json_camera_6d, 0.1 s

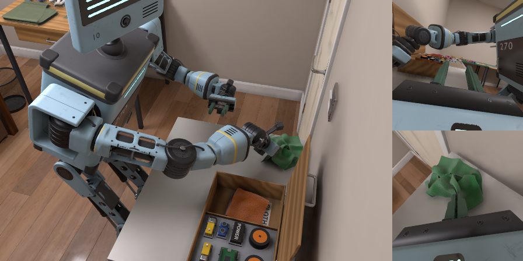R 309 76 1422, 54 30 78, 57 55 -61, 3. L 82 -73 1449, -28 45 -85, -96 -18 22, 40. Base. Camera 1096, -2 -73 -69
{"right": {"position": [0.309, 0.076, 1.422], "rotation": [0.612, -0.780, -0.130, 0.574, 0.551, -0.606], "gripper": 0.003}, "left": {"position": [0.082, -0.073, 1.449], "rotation": [0.058, -0.876, -0.479, -0.959, -0.182, 0.218], "gripper": 0.040}, "base": [0.000, 0.000, 0.000]}

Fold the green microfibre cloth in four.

{"right": {"position": [0.298, 0.060, 1.401], "rotation": [0.643, -0.757, -0.116, 0.559, 0.567, -0.604], "gripper": 0.000}, "left": {"position": [0.082, -0.073, 1.449], "rotation": [0.058, -0.876, -0.479, -0.959, -0.182, 0.218], "gripper": 0.040}, "base": [0.000, 0.000, 0.000]}
